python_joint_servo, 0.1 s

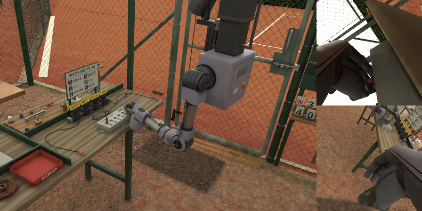R joints 24 66 71 99 -107 -84, 398 -597 164, -4 1 -100, 21 98 1, 33, tips 15 23 124, 23 71 125, 5 70 125, -11 40 66, -27 38 59. L joints -1 0 103 79 -39 -157, 578 124 67, 100 -2 -3, 2 99 -12, 8, tips 14 -34 124, 21 -57 126, 5 -56 125, -12 -43 56, -28 -41 51. Torso joints 474. Base. Camera -516 1220 893, 54 -71 -46, -77 -63 7
right.servo_j([0.411, 1.151, 1.238, 1.727, -1.870, -1.466])
right.gripper.move(0.033)
right.move_thumb(0.015, 0.023, 0.124)
right.move_index(0.023, 0.071, 0.125)
right.move_middle(0.005, 0.070, 0.125)
right.move_ring(-0.011, 0.040, 0.066)
right.move_little(-0.027, 0.038, 0.059)
left.servo_j([-0.016, -0.001, 1.794, 1.383, -0.679, -2.748])
left.gripper.move(0.008)
left.move_thumb(0.014, -0.034, 0.124)
left.move_index(0.021, -0.057, 0.126)
left.move_middle(0.005, -0.056, 0.125)
left.move_ring(-0.012, -0.043, 0.056)
left.move_little(-0.028, -0.041, 0.051)
torso.move(0.474)
base.move(0.000, 0.000, 0.000)

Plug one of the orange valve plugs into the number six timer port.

right.servo_j([0.405, 1.156, 1.243, 1.733, -1.866, -1.465])
right.move_index(0.022, 0.071, 0.125)
right.move_ring(-0.012, 0.040, 0.065)
left.servo_j([-0.022, 0.003, 1.783, 1.390, -0.678, -2.754])
left.gripper.move(0.000)
left.move_thumb(0.018, -0.063, 0.112)
left.move_index(0.020, -0.041, 0.119)
left.move_middle(0.005, -0.042, 0.118)
left.move_little(-0.027, -0.040, 0.051)
